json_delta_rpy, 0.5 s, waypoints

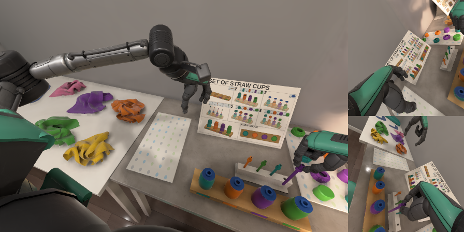R 405 -179 253, 1 -1 -100, 45 89 -1, 0, tips 15 35 124, 16 55 126, 7 45 63, -10 43 56, -21 42 51. L 430 148 326, 1 -1 -100, -92 39 -1, 68, tips 15 -5 125, 24 -88 125, 6 -88 125, -10 -40 66, -21 -39 60. Base. Head 28 42. Camera 80 39 613, 64 34 -68, 46 -89 -1

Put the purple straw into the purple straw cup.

{"right": {"position": {"x": -36.9, "y": 24.1, "z": 7.7}, "rotation": {"roll": 0.2, "pitch": 0.2, "yaw": 4.4}, "thumb": {"thumb_x": 1.1, "thumb_y": 9.7, "thumb_z": -2.8}, "index": {"index_x": 1.7, "index_y": -9.5, "index_z": -3.2}, "middle": {"middle_x": 0.0, "middle_y": 0.0, "middle_z": -0.2}, "ring": {"ring_x": -0.2, "ring_y": 0.3, "ring_z": -0.2}, "little": {"little_x": 0.4, "little_y": -0.4, "little_z": 0.6}}, "left": {"position": {"x": 0.4, "y": 0.2, "z": -0.1}, "rotation": {"roll": -0.3, "pitch": -0.1, "yaw": 0.2}, "grip": 0.71, "thumb": {"thumb_x": -0.1, "thumb_y": 0.4, "thumb_z": 0.0}, "index": {"index_x": 0.0, "index_y": -0.3, "index_z": 0.4}, "middle": {"middle_x": 0.0, "middle_y": -0.2, "middle_z": 0.0}, "ring": {"ring_x": -0.1, "ring_y": -0.1, "ring_z": -0.2}, "little": {"little_x": 0.1, "little_y": -0.1, "little_z": 0.2}}, "base": {"forward": -0.1, "left": 0.0, "turn_left": 0.0}, "head": {"pan": -0.3, "tilt": -0.1}}
